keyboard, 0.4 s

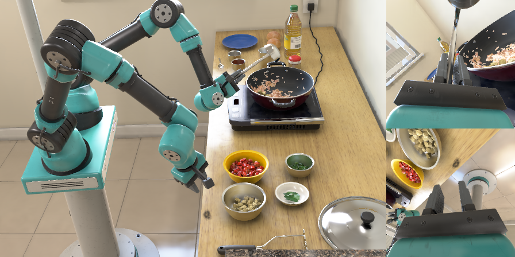R -57 918 1088, 24 94 24, -66 34 -67, 32. L 123 908 1748, 76 -26 60, 55 75 -37, 16. Camera 1098, -4 55 83, 100 8 0

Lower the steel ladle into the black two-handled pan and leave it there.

L> a2 r12 s7 k9 e3 j12 x16
